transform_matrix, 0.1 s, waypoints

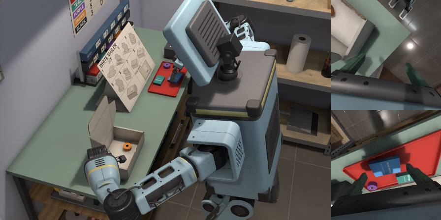R 427 -574 44, 29 -3 -96, 9 100 -1, 109. L 428 270 97, 3 -16 -99, -50 86 -15, 110. Base. Camera -147 1141 1447, 26 -69 -68, -94 -35 1
right matrix: -0.953 0.088 0.291 0.427 0.081 0.996 -0.034 -0.574 -0.293 -0.009 -0.956 0.044; gripper: 0.109
left matrix: -0.868 -0.496 0.030 0.428 -0.494 0.855 -0.156 0.270 0.052 -0.150 -0.987 0.097; gripper: 0.110
base: 0.000 0.000 0.000

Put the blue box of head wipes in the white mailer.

right matrix: -0.954 0.082 0.289 0.424 0.076 0.997 -0.033 -0.573 -0.290 -0.009 -0.957 0.023; gripper: 0.078
left matrix: -0.873 -0.487 0.040 0.428 -0.487 0.860 -0.150 0.269 0.039 -0.150 -0.988 0.097
base: 0.000 0.000 0.001
